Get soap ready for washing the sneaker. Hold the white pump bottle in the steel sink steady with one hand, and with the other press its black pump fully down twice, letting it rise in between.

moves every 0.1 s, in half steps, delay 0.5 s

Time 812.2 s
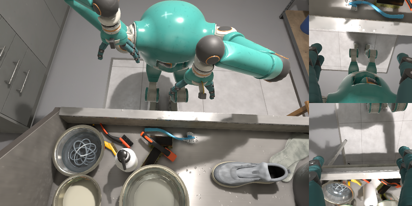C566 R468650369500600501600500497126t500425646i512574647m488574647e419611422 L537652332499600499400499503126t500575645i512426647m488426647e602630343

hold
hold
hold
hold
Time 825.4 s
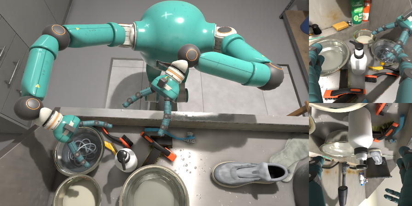C566 R452666287568567471539500592126t500425646i512574647m488574647e412634379 L494639304441539429424503565126t500575646i512426647m488426647e600637339

hold
hold
hold
hold
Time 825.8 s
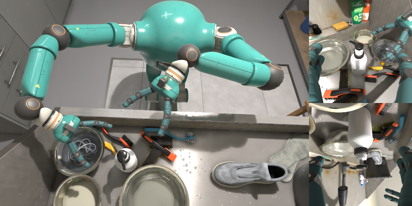C566 R452666287568567471539500592126t500425646i512574647m488574647e412634379 L494639304441539429424503565126t500575646i512426647m488426647e600637339

hold
hold
hold
hold
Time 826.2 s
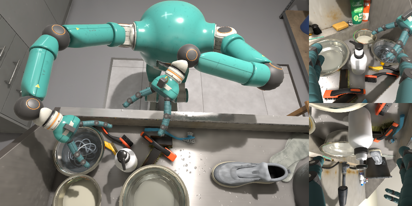C566 R452666287568567471539500592126t500425646i512574647m488574647e412634379 L494639304441539429424503565126t500575646i512426647m488426647e600637339

done
